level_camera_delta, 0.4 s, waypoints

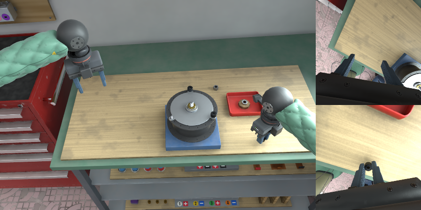R 306 889 548, 0 100 0, 84 0 54, 18. L -280 681 657, 0 100 0, 94 0 33, 70. Camera 930, -6 77 63, 100 8 0

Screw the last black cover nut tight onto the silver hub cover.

R494456501500435500482 L500500500
